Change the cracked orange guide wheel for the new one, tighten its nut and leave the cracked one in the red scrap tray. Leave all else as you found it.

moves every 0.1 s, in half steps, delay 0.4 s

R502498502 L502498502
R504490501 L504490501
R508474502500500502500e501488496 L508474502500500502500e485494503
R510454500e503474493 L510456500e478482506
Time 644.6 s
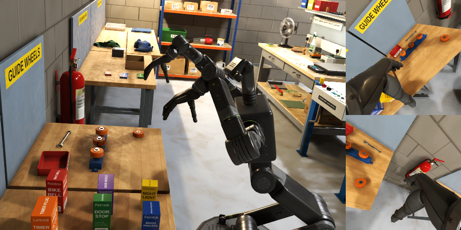C521 R490631707500600500401500511096t515488623i521606624m504606625r487607622l472604602e558618761 L521634586500600500599500489096t515512623i521394624m504394625r487393622l472396602e574632527

R510438500e506460489 L508442502e478470508
R506442501e505456487 L506442501e480466510
R502448502e508456489 L502448502e486464509
R497454504e508456489 L500454502500500500500e490464508
R500458502e510456492 L499456504e495464507
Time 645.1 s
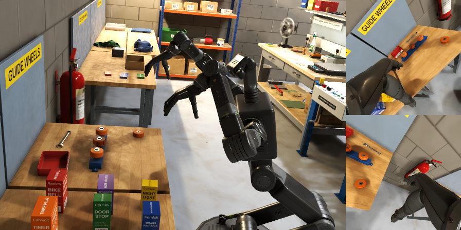C521 R491625707499600500401499511096t515488623i521606624m504606625r487607622l472604602e558616760 L522628586499600500599501489096t515512623i521394624m504394625r487393622l472396602e571631527

R500460502e510458492 L500458502e493466507
R500462502e508460491 L500458502e488470510
R497470504500500500500e505468493 L498468502e486478509
R495486503e503478496 L495482503498500498500e488490508
Le489498504
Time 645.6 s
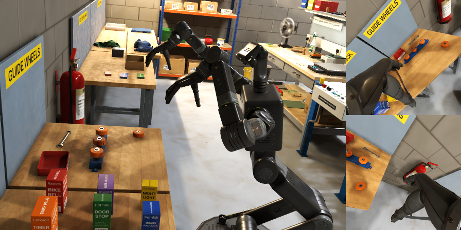C521 R492612707499600500401499511096t515488623i521606624m504606625r487607622l472604602e560604757 L522616586499600500599501489096t515512623i521394624m504394625r487393622l472396602e568622530

hold
R504498503500500500500
L504496501
hold
hold
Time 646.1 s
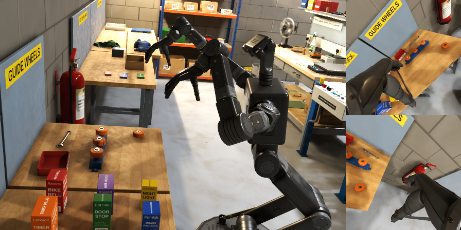C521 R490608707500600500401500511096t515488623i521606624m504606625r487607622l472604602e561597756 L521611586501600500599499489096t515512623i521394624m504394625r487393622l472396602e566617532

Le513492494
Le527482487
Le531476486
Le529476489
Le526478491
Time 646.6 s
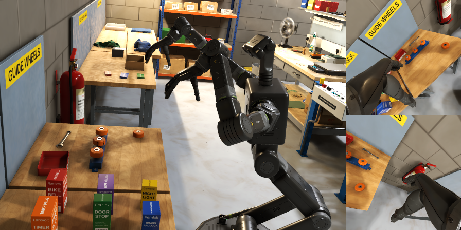C521 R490608707500600500401500511096t515488623i521606624m504606625r487607622l472604602e562597757 L521611586501600500599499489096t515512623i521394624m504394625r487393622l472396602e566618532

Le526480491
Le526478493
Le524482492
Le517486495
hold
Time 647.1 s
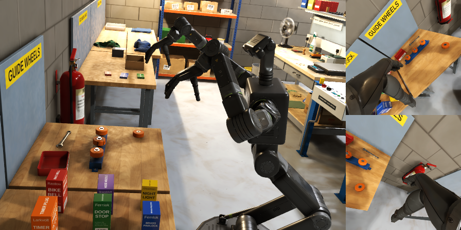C521 R490608707500600500401500511096t515488623i521606624m504606625r487607622l472604602e562597757 L521611586501600500599499489096t515512623i521394624m504394625r487393622l472396602e572613529

hold
hold
hold
B505501502
B515503507
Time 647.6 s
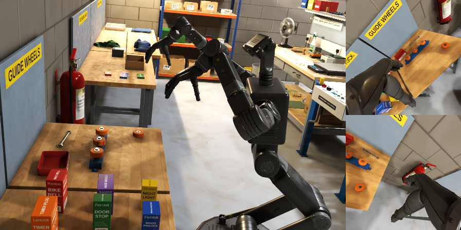C521 R491608707500600500401500511096t515488623i521606624m504606625r487607622l472604602e562597757 L521611586501600500599499489096t515512623i521394624m504394625r487393622l472396602e577609528

B527505512
R490504500 B537506516
B546508520
B552510523
B557511526
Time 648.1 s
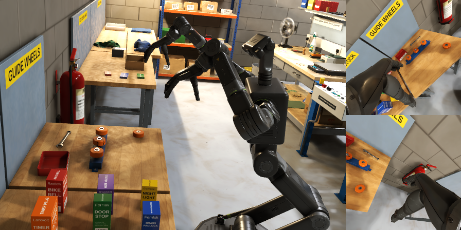C521 R488607705499600500401499510096t515488623i521606624m504606625r487607622l472604602e558597756 L520610584500600500599500490096t515512623i521394624m504394625r487393622l472396602e575609527

B560511527
B562511528
L501498502 B561511527
B558511526
B553510524
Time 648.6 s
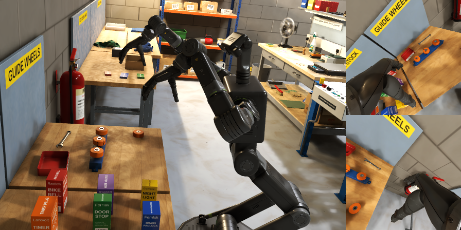C521 R456608691500600500400500502096t515488623i521606624m504606625r487607622l472604602e526597748 L498611573501600500600499498096t515512623i521394624m504394625r487393622l472396602e560609522

B548509521
B539507517
B529505513
B518503508
hold
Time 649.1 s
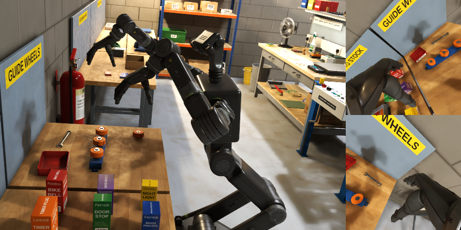C521 R422608672500600500400500492096t515488623i521606624m504606625r487607622l472604602e486597735 L474611558501600500600499507096t515512623i521394624m504394625r487393622l472396602e542609513

hold
hold
hold
hold
hold
